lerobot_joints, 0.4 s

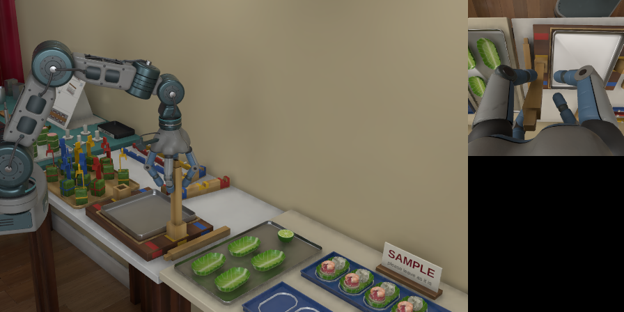R joints 73 -73 20 93 0 66 -71, 515 -152 193, 2 0 -100, 30 95 1, 48, tips 0 -35 158, 32 0 157, 0 33 157, -34 0 158. Torso joints 587. Base. Camera 267 -1558 879, 26 88 -39, 96 -27 3
{"j1.pos": 72.5, "j2.pos": -73.3, "j3.pos": 19.7, "j4.pos": 93.3, "j5.pos": -0.4, "j6.pos": 65.8, "j7.pos": -71.2, "grip.pos": 30, "thumb_x.pos": 0.0, "thumb_y.pos": -34.6, "thumb_z.pos": 157.7, "index_x.pos": 32.3, "index_y.pos": 0.0, "index_z.pos": 157.0, "middle_x.pos": 0.0, "middle_y.pos": 32.5, "middle_z.pos": 157.3, "ring_x.pos": -34.3, "ring_y.pos": 0.0, "ring_z.pos": 157.7, "t1.pos": 586.6, "forward.pos": 0.0, "left.pos": 0.0, "turn_left.pos": 0.0}

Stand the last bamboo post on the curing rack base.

{"j1.pos": 67.5, "j2.pos": -67.1, "j3.pos": 10.8, "j4.pos": 82.6, "j5.pos": 1.0, "j6.pos": 81.9, "j7.pos": -73.7, "grip.pos": 25, "thumb_x.pos": 0.0, "thumb_y.pos": -28.1, "thumb_z.pos": 157.7, "index_x.pos": 29.2, "index_y.pos": 0.0, "index_z.pos": 158.0, "middle_x.pos": 0.0, "middle_y.pos": 29.3, "middle_z.pos": 158.2, "ring_x.pos": -28.2, "ring_y.pos": 0.0, "ring_z.pos": 157.7, "t1.pos": 586.7, "forward.pos": -0.1, "left.pos": 0.0, "turn_left.pos": 0.0}
